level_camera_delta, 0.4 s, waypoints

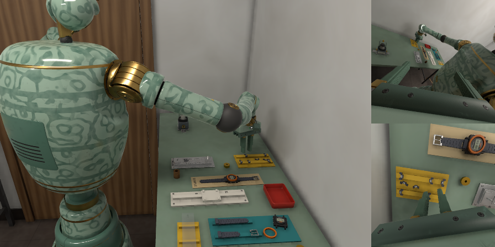R 260 635 1068, 4 100 -9, -90 -1 -43, 22. L -443 279 1283, 80 30 -51, -39 -39 -84, 110. Base. Camera 1499, 0 43 90, 100 0 0

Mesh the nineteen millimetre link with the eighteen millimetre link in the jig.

R553512503510528502500 L500500500 B500500500
